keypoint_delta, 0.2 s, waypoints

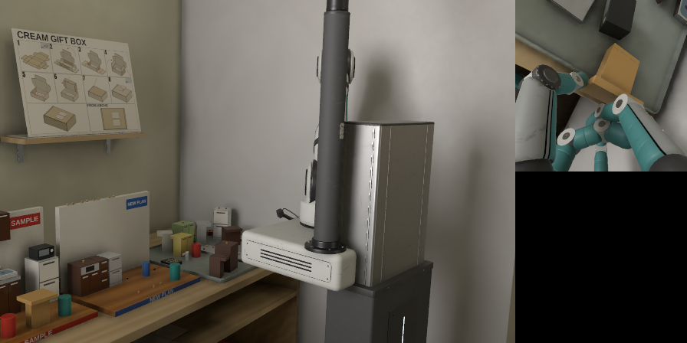R 115 506 1716, -46 81 36, 77 16 61, 77, tips 0 -38 146, -14 4 121, 24 35 148, -35 48 147, 20 7 92. Base. Camera 534, 0 14 99, 100 -3 0

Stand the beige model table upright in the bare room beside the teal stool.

R495482501513503506488496491t500511497i498501497m493485495r500500500l500500501 B500500500
